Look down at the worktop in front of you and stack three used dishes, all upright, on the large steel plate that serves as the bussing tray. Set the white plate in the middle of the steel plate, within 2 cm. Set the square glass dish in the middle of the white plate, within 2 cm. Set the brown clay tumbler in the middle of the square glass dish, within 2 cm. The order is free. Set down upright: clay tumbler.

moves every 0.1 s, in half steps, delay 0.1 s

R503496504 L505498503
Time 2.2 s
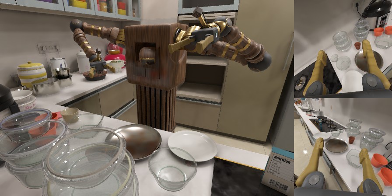C522 R442547447543515411410513459100e385488544 L527514378425530440440508579100e632534440

R503500504 L504506499500500498500
L507524493500498492495
L512556477499490484500
L519590462499484474495
L525620450497478464500
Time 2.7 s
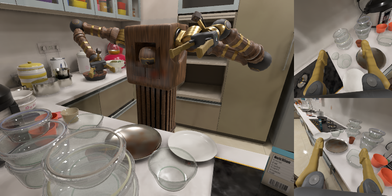C522 R442547447543515411410513459100e385488543 L528521375430534438438513577090e632533440

L532642443496476456495
L538654442494474450500
L544658443491472445493
L553658447489472441500
L562654453483474436494
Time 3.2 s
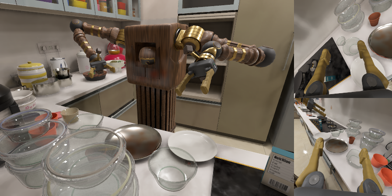C522 R442547447543515411410513459100e385488543 L534551363457551426434538565078e631526434

L575644465477478433500
L580624480471486432493
L578600503465496434500
L572580525461506434493
L564558547458516439500
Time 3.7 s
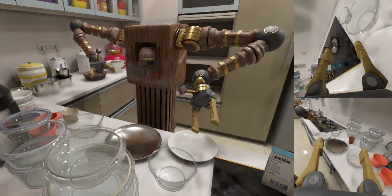C522 R442547447543515411410513459100e385488543 L548576359487547413454575547058e619507415

L556540567456526443494
L543526587458538451500
L533518608461550457495
L521518626469558465500
L509520643474566472495
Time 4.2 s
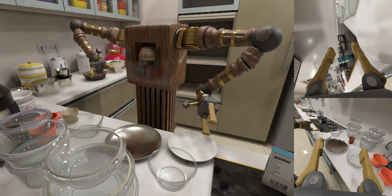C522 R442547447543515411410513459100e385488543 L556583376476527407493595529047e613509410

L503532640482560481500e491542496
L504550624487546486500e496564501
L505562599492530489500e481580496
L506566570495514493500
L503560546497504496500
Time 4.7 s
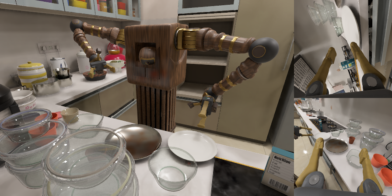C522 R443547448543516411410513459100e385488543 L556592399452522415511597520042e611521409

L501542526500498500497
hold
L503508507
hold
hold
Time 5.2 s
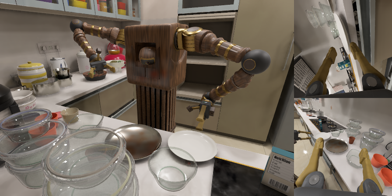C522 R442547447543515411410513459100e385488544 L556598402453522415511597520039e606529408

hold
hold
hold
hold
L501500504
L501500506
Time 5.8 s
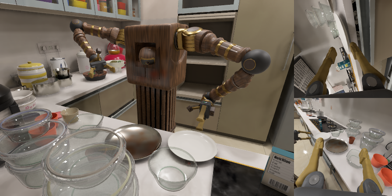C522 R442547447543515411410514459100e385488543 L557598402453523415511597520039e607528408

hold
hold
hold
L495512493
L488524482498500498495
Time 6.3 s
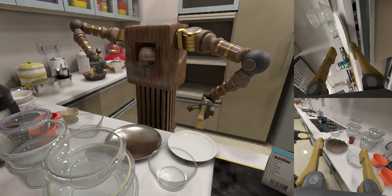C522 R442547447543515411410513459100e385488543 L556598402453523415511597520039e606529408

L482534469
L476536462500500498492
L476530458
L476520462500500500492
L484512472
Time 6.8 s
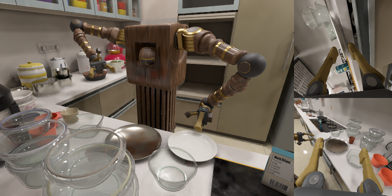C522 R442547447543515411410514459100e385488543 L552604395453522415511597519022e601531405

L491506483
hold
hold
hold
L502500502500502500478
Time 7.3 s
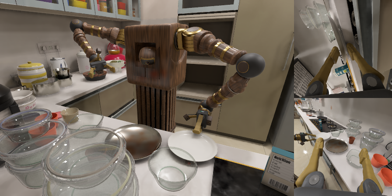C522 R442547447543515411410513459100e385488543 L551605392453522415511598519022e600531405

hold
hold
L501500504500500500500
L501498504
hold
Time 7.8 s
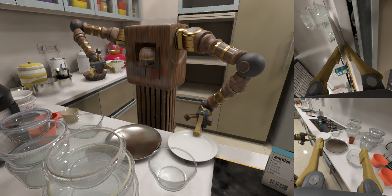C522 R442547447543515411410514459100e385488543 L551605392453522415511597519003e600531405

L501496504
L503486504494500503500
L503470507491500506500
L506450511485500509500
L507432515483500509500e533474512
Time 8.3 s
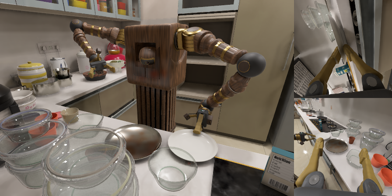C522 R442547447543515411410514459100e385488543 L551602393452519414510598517004e601530405

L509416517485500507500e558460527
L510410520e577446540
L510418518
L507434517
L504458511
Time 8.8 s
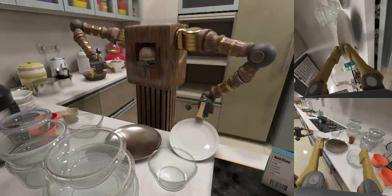C522 R442547447543515411410513459100e385489544 L553586395452513413507599511010e616521413

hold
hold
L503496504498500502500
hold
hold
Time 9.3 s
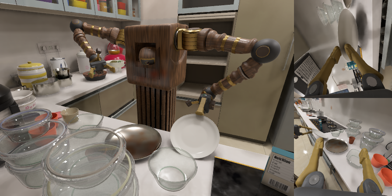C522 R442547447543515411410514459100e385489544 L553584396452513413507599511011e618520416

hold
L503510504498500500500
L503526506500500498500
L505546507504500497500
L503558507507500497500
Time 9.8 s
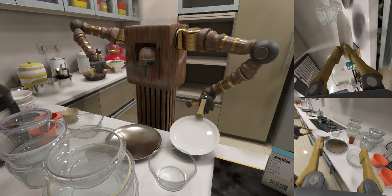C522 R442547447543516411410514459100e385489544 L553587396452515413508599513006e615522413

L506564509509500496500
L504566511509500494500
L504560509
L503554507504500497500
L503544506
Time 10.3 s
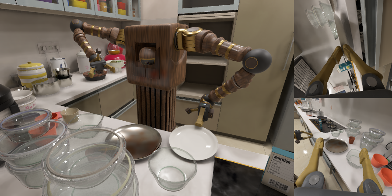C522 R442547447543516411410514459100e385489544 L554600398453521414510598518002e606530408

L503536506
hold
L501512504502500500524
hold
hold
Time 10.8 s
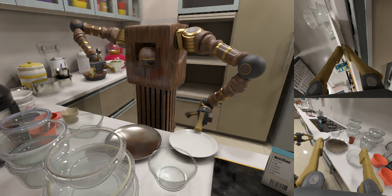C522 R442547448543515411410513459100e385489544 L554604398453522414511598519015e603533407

hold
hold
hold
L497502493
L490504482
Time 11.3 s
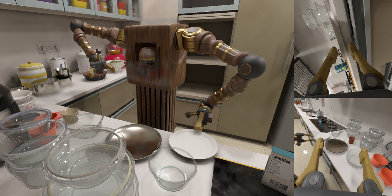C522 R442547447543515411410513459100e385489544 L554605398453522415511598519030e603533407

L487506474
L484506472500502500492
L488506478
hold
L497502494500500498500
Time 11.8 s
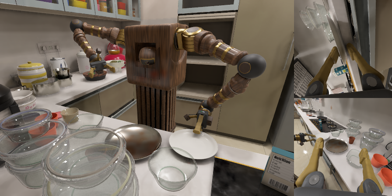C522 R442547447543515411410513459100e385489544 L551606393452522415511598519022e602532406

hold
hold
L500500502500500500478
hold
hold
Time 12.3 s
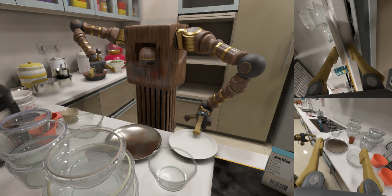C522 R442547447543515411410513459100e385489544 L551606392453522415511597519012e602532406

hold
hold
hold
hold
hold
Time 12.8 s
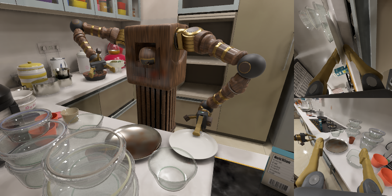C522 R442547447543515411410514459100e385489544 L551606392453522415511597519003e602532406

L503498504
L503486504496500503500
L502472502491500506500
L500452502485500509500
L500438502482500510500
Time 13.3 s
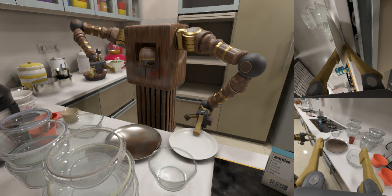C522 R442547447543515411410514459100e385489544 L551603392452519414509598516003e603531406

L501424504
L500414502e547448519
L501418504
L501430504494500503500
L501454504
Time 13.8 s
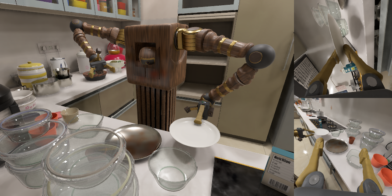C522 R442547447543515411410513459100e385488543 L551589392452514413507599512003e613522411

hold
hold
hold
hold
hold
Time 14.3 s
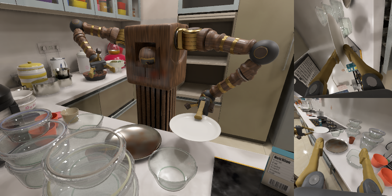C522 R442547447543515411410513459100e385488543 L551586392452513413506599511003e615520413

hold
L503496504
L505496503
hold
hold
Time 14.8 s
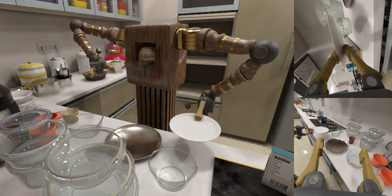C522 R442547447543515411410513459100e385488543 L551586392452513413506599511003e616520413

L502496502
hold
hold
L482496503496506503500
L460496502496514503500
L425496502494526503500
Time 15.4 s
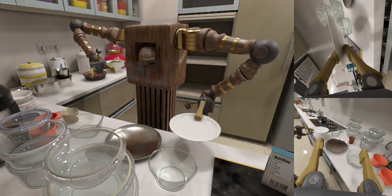C522 R442547447543515411410513459100e385488543 L549586392450512415506599510003e615520412

L394496502494534503500
L370496503494544503500
L354496502494548503500
L346498503494552503500
L346500503496552503500
